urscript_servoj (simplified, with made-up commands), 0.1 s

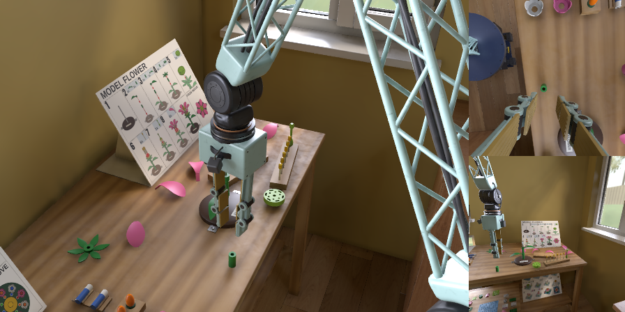R joints 28 25 129 -2 24 -102, 527 -267 131, 0 -2 -100, 97 -25 1, 40. Torso joints 31. Base. Camera 181 591 943, 31 -77 -57, -93 -38 1
servoj([0.4857, 0.4448, 2.2594, -0.0321, 0.4256, -1.7760])
rq_move(197)
set_torso([0.031])
set_base([0.000, 0.000, 0.0000])

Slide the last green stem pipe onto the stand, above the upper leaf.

servoj([0.4794, 0.5021, 2.2934, -0.0111, 0.3470, -1.7738])
set_base([0.000, 0.000, 0.0001])
